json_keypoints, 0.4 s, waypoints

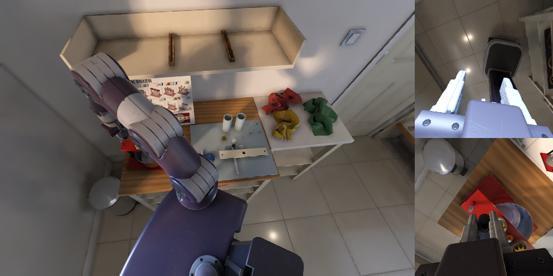R 507 -307 220, 12 -3 -99, -20 -98 1, 21. L 261 250 293, 0 0 -100, 0 -100 0, 60. Base. Head -67 58. Camera -30 -63 896, 21 -49 -85, -92 -40 0
{"right": {"points": [491.9, -303.4, 339.2, 510.8, -287.2, 220.1, 502.8, -327.1, 220.3]}, "left": {"points": [261.3, 249.5, 412.6, 261.0, 209.5, 292.6, 261.1, 289.5, 292.6]}, "base": [0.0, 0.0, 0.000], "head": [-1.161, 1.013]}

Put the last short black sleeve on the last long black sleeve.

{"right": {"points": [515.4, -287.6, 339.8, 533.1, -280.2, 220.9, 530.0, -299.9, 220.9]}, "left": {"points": [261.3, 249.5, 412.6, 261.1, 209.5, 292.6, 261.1, 289.5, 292.5]}, "base": [0.2, 0.0, 0.000], "head": [-1.159, 1.012]}
